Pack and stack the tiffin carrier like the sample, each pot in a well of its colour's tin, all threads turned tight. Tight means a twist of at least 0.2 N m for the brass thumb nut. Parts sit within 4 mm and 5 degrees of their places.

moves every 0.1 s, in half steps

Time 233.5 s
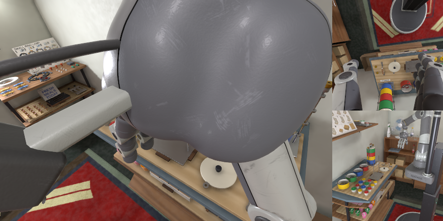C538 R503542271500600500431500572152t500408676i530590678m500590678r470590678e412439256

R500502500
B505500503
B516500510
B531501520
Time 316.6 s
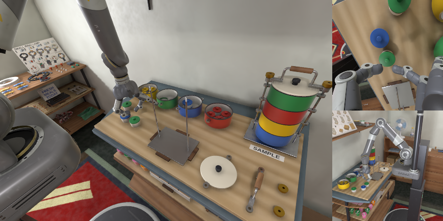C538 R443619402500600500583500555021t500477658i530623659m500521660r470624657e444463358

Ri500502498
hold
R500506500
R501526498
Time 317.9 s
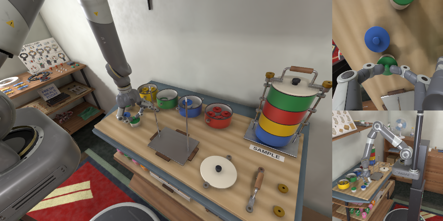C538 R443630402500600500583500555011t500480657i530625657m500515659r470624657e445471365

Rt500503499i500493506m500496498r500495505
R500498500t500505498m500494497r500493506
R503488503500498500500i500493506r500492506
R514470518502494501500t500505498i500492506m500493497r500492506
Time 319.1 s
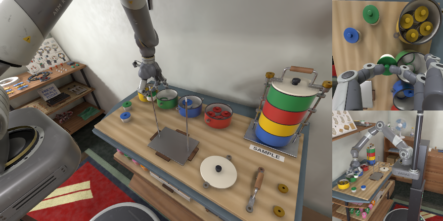C538 R468609432488599505558503582009t500482657i530602673m500514660r470599675e468478353

R569504581509482511500i500495503r500499500
R555508563509488507500i500494503
R538508544505492504500
R516504523i500497501r500498501
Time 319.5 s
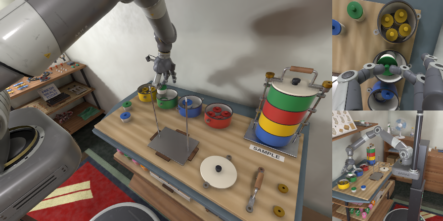C538 R480610446481598508548502587009t500482657i530596676m500514660r470598675e475492358

hold
R500500500502500499500
hold
R500506500
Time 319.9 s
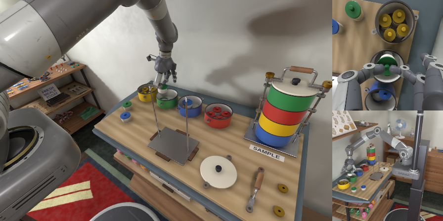C538 R481610446481598509548501588009t500482657i530595676m500514660r470596676e475493358

R498524501
R498544501
R498556499
R498556499
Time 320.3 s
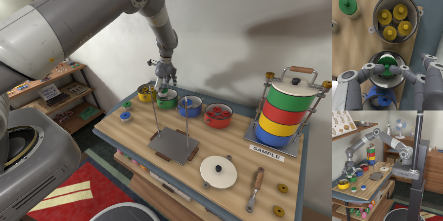C538 R481618447481598509548501588009t500482657i530595676m500514660r470596676e476497360

R500544500e507522504
R500532500e508518502
R500524500
R500518500
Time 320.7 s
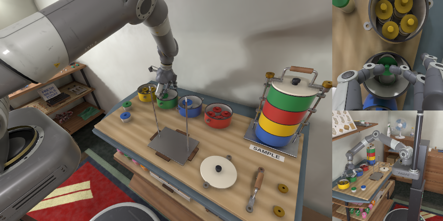C538 R481626447481598509548501588009t500482657i530595676m500514660r470596676e478503361

hold
R501504498t500504499i500499500m500494497r500499500
Rt500501500i500499500m500498499r500499500
R500500500t500499500i500501500m500501500r500501500
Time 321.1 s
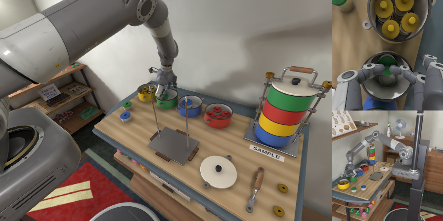C538 R481627447481598509548501588009t500481658i530594676m500514660r470595676e478503361

Rt500498500i500501500m500502500r500501500
Rt500497500m500503500
Rt500498499
hold
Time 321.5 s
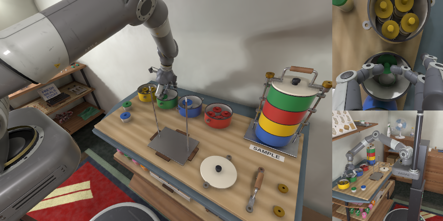C538 R481627447481598509548501588015t500479657i530596676m500517660r470597676e478503362

Rt500498500
hold
R501502498
Rm500501500
hold
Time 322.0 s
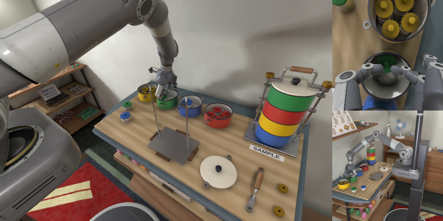C538 R481627446481598509548501588016t500478657i530596676m500517660r470597676e478503361

Rt500499500
hold
hold
R496480499
R488458499501496498500t500497500m500503500
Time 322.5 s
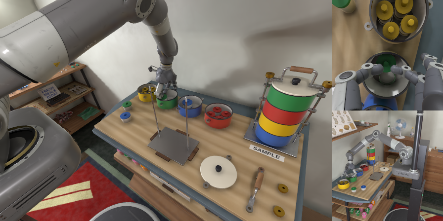C538 R480623447481598509548501588017t500477657i530596676m500517660r470597676e477502361

R455456492502480494500t500499500i500509495m500503500r500509495
R417468485501464490500i500517491m500503500r500516491
R392480485502458486500t500501501i500520488r500520487
R384488482500456485500i500516489r500518487
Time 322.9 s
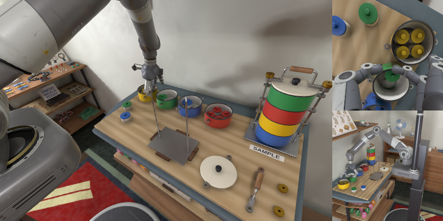C538 R461617444488599506522496597021t500477657i530613667m500521660r470613666e470489361

R383494480498454485500i500512491
R385500480497452487500i500509492r500508493e442466523
R384508482497454489500i500506495r500505496e443480528
R392516486497458489500i500502498e440488531
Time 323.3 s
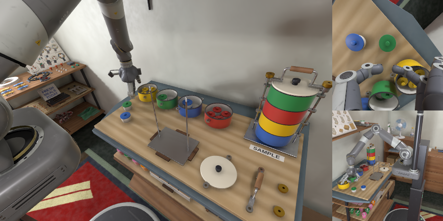C538 R438617440495600502490497599020t500477658i530621660m500521660r470623658e457482367

R415518491496468491500
R441514494497480495500i500505496
R474508497499490498500
R494504498i500503497
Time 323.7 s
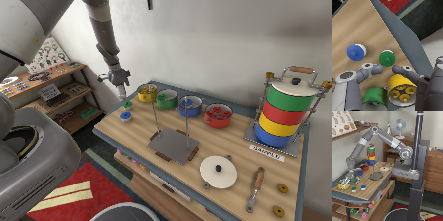C538 R425619439501600500473500596020t500477658i530624657m500521660r470625657e448482373

hold
hold
R501526498
R501550498
R500554500
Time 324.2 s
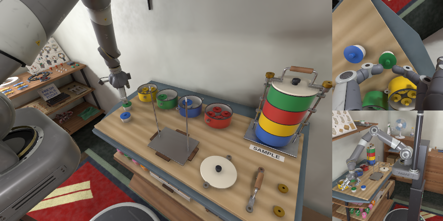C538 R425625439500600500473500596020t500477658i530625657m500521660r470625657e448486375

R499542502t500504500m500496501
R500526500t500505500
R500512500t500505500m500495500
Rt500499500m500495500
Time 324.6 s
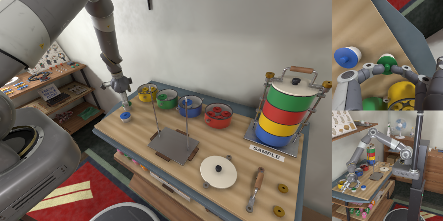C538 R425630439500600500473500596013t500480658i530625657m500517660r470625657e448489377

R500506500m500495500
Rt500499500m500500501
Rt500502499i500498502m500498499r500499501
Rt500504498i500493506m500496497r500496504
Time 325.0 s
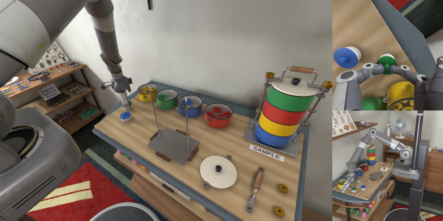C538 R425630439500600500473500596012t500479658i530625657m500514660r470624657e448489377

R501498498t500505497m500493496r500491507
R502488499t500505498i500492506r500491507
R515466500t500505498i500492506m500493497r500492506
R529446502498504499500i500492506r500492506
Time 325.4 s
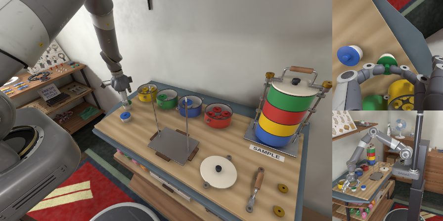C538 R426627439500600500473500596009t500481657i530616664m500514659r470615665e448487375

R551432504499508498500t500505498i500492505r500492505
R569430505499514496500i500492505r500492505e521460460
R588442506497520495500t500505498i500492505m500492497r500492505
R602460508497528495500i500492505r500492505
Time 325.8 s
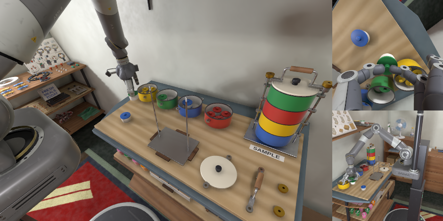C538 R441612440503600499483502599009t500481657i530606671m500514659r470606671e453479368

R609478512499534496500i500492505r500492504
R611488512499538496500
R613496511500544492500
R611502510501550490500m500492496r500497501
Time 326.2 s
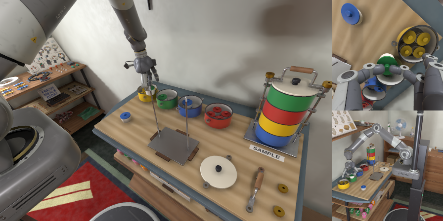C538 R463608441506600497509502600009t500481657i530599675m500514660r470598675e458481365

R609506505501548490500
R602510497500542492500e523524500
R582510496502532494500
R555510495502520494500
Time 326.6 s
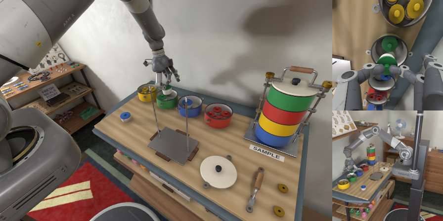C538 R488610441510599494545501589009t500481657i530598675m500514660r470596676e462487366

R527504499501510496500
hold
R501502498
hold
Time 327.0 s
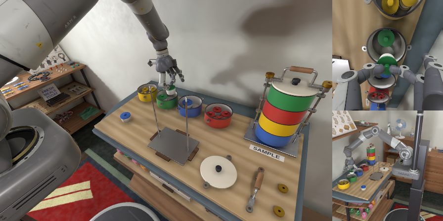C538 R492610441511599494549500587009t500481657i530598675m500514660r470596676e463487366

R498506499
R498524499500496500500
R501546498500494500500
R501556498
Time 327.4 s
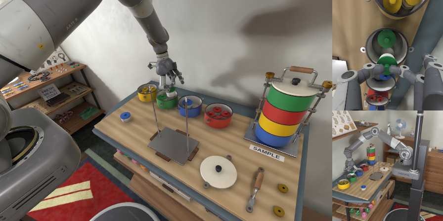C538 R492615441512599494547500588009t500481657i530598675m500514660r470596676e464490367

R500554500
R500542500
R500532500
R500522500
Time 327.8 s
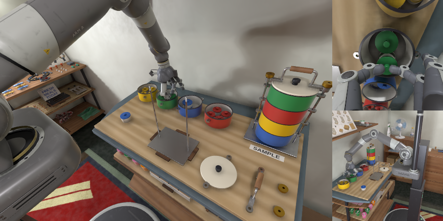C538 R492624441512599494546500589009t500481657i530598675m500514660r470596676e465496370

R498518499
R500510500
R500504500t500504499m500494497
Rt500501499m500498499
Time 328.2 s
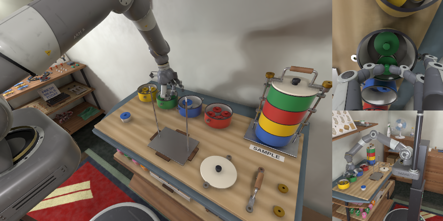C538 R492627441512599494546500589009t500481657i530598675m500513660r470596676e465497371

Rt500499500m500501500
Rt500498500m500502500
Rt500497500m500504500
Rm500503500
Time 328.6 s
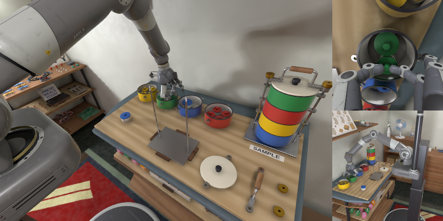C538 R492627441512599494546500589011t500480658i530598675m500514660r470596676e465497371

Rm500503500
Rt500497500m500504501
hold
R501498498t500496500m500505501
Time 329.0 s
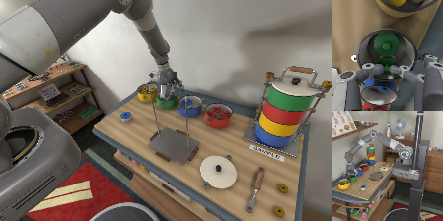C538 R492627441512599494546500589012t500479657i530598675m500515659r470596676e465497371

R497480497
R487462494502504501500t500494501m500507502
R453460481504512501500t500498501i500507496m500504501r500508496
R418468467503520503500t500500501i500515491m500502500r500518490e475432477
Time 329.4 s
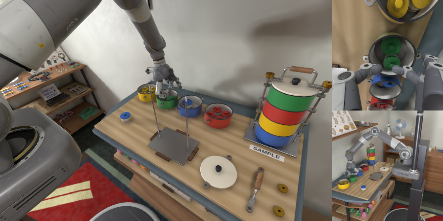C538 R484619438511599495552498585023t500475657i530601674m500521661r470599674e462489368

R398478457503526505500i500515490r500520488e469432477
R397486451503528505500t500502500i500514490r500518488e465436478
R399496447505532505500i500512490r500513490
R399504447505538505500i500511492r500509493
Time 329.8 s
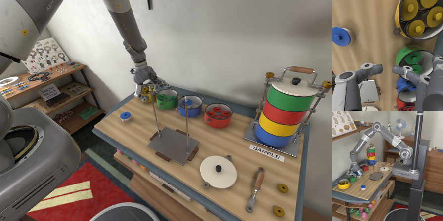C538 R461616427507600498571497571021t500477658i530619662m500521660r470621660e454476364

R398510449504542507500
R397512451504542507500i500504497
R399512451502534507500r500501499
R405512455502524507500
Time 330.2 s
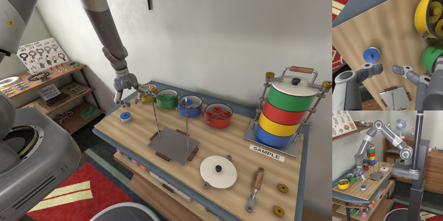C538 R438618417502600499588498548021t500477658i530624657m500521660r470624657e443468364

R425510465501514504500
R451508476501506504500
R474506489e500494494
Re506498493
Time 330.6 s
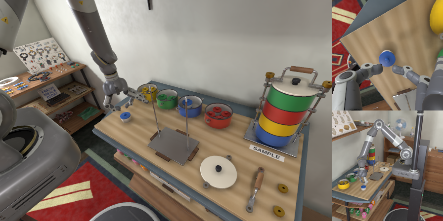C538 R428619412500600501590500543021t500477658i530624657m500521660r470625657e437466364

hold
hold
R500526500
R501548498
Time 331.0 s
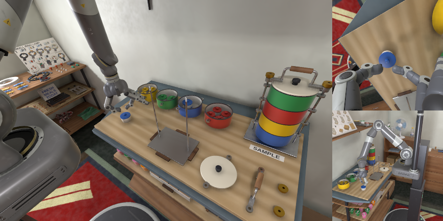C538 R428623412500600500590500543021t500477658i530624657m500521660r470625657e438467365

R500552500
R501544502t500504500m500496500
R500528500t500505500m500495500
R501512498
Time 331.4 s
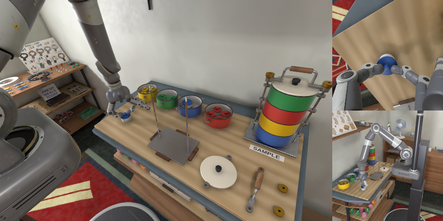C538 R428630412499600500590500544015t500480657i530624657m500518659r470625657e437473371

R501506498t500503501m500496501
Rt500498501m500496501
Rm500496501
Rt500500499m500499499r500499501
Rt500503498i500497503m500497498r500496504
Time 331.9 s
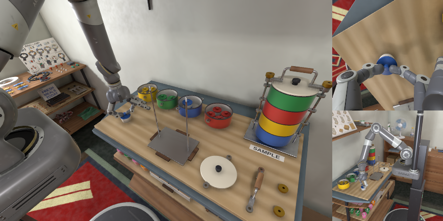C538 R429630412500600500590500544011t500479658i530624657m500514660r470625657e437473371

Rt500505498i500493506m500495497r500493506
Ri500493506m500494497r500493506
Rt500505499i500492506m500493498r500492506
Ri500492506r500492506
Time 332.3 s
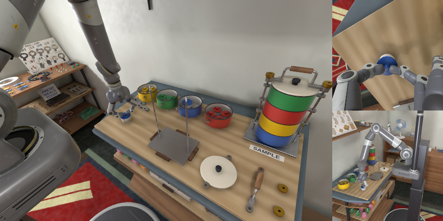C538 R428631412500600500590500544010t500481657i530618663m500514659r470618662e437473371

R500504500i500492506r500492506
Ri500492505m500493497r500492505
R500504500t500505498i500492505r500492505
R502498499i500494504r500493504
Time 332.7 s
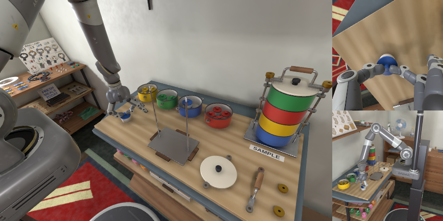C538 R428631412500600500590500544009t500481657i530608670m500514659r470608669e437473371

R509488498i500493504r500493504
R531474500498500499500
R558460502i500497501r500495503
R582450502496502499500i500498501r500496502
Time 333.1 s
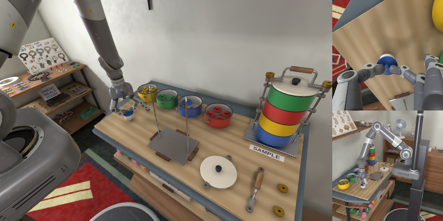C538 R433626412500600499590500544009t500482657i530601674m500514659r470601674e442470366

R598446505497502497500i500497501e552474448
R607450505497502497500
R612458506494502498500
R614470509494502498500i500497501r500498500
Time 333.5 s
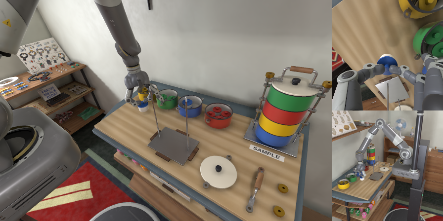C538 R459613413502600496591500542009t500482657i530597675m500514659r470598675e453467356

R618478510495502496500
R618484508495502496500
R621488507495502496500r500499501
R621494507495500496500
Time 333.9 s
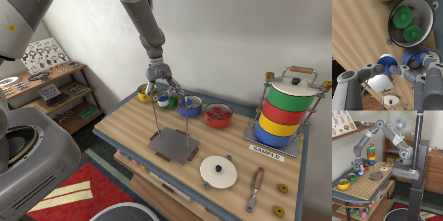C538 R482609414503600493591500541009t500482657i530595676m500514659r470595676e462471353

R618498508497500497500e543536495
R617504505497502497500e544544498
R613510504497504497500
R590512504
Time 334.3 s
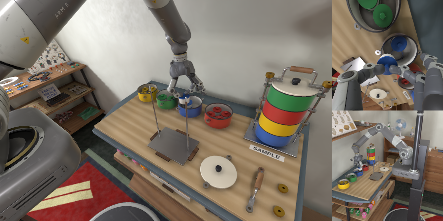C538 R512609415504599489592501539009t500482657i530595676m500514659r470595677e472482354

R559510504499502498500
R529504502
R508502500
hold
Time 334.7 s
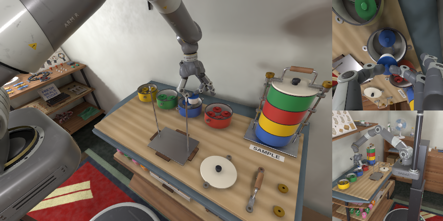C538 R520610415505599488592500539009t500482657i530595676m500514659r470595677e474487354

R500500500501500498500
R499504502
R498524501
R496546501500498500500
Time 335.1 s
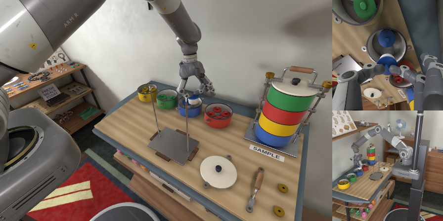C538 R520612415506599488592499539009t500482657i530595676m500514659r470595677e474487355

R498556501
R499554502
R498544499
R498532499
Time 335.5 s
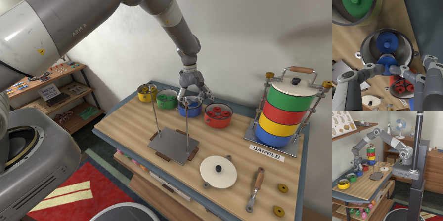C538 R520623416505599488592500539009t500482657i530595676m500514659r470595677e476494358

R501524498
R501518498
R500512500
Rt500503499m500494497
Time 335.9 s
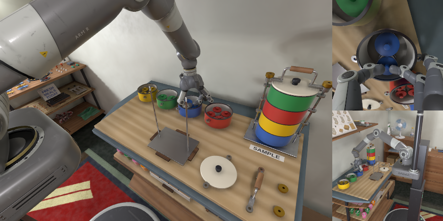C538 R520627415506599488592500539009t500482657i530596676m500514659r470595677e477496359

Rt500501499m500498499
Rt500499500m500501500
R500500500t500498500m500502500
Rt500498500m500503500
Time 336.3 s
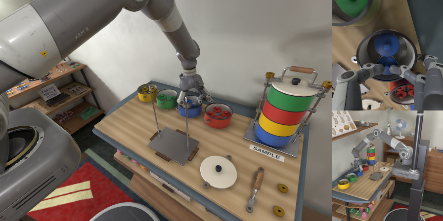C538 R520627416506599488592499539011t500480658i530596676m500515660r470595677e477496359

hold
hold
Rm500502500
Rm500502500
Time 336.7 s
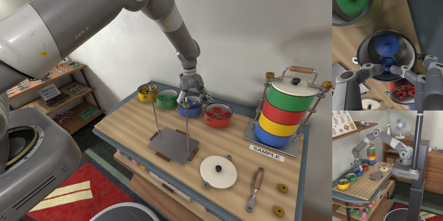C538 R520627416506599488592499539013t500479658i530596676m500516659r470595677e477496359

Rm500503501
hold
hold
hold
